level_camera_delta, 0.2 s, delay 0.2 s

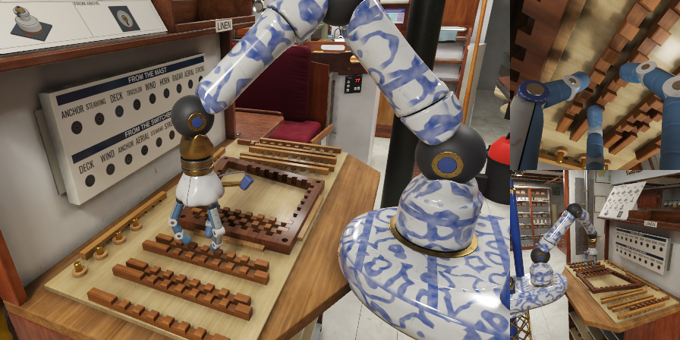R -112 431 597, 0 100 0, -39 0 -92, 42, tips 0 -15 147, 31 18 146, -31 18 147. Base. Camera 487, -1 43 90, 100 2 0

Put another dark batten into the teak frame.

R501519502500500500499t500500500i499500500m500500500 B500500500
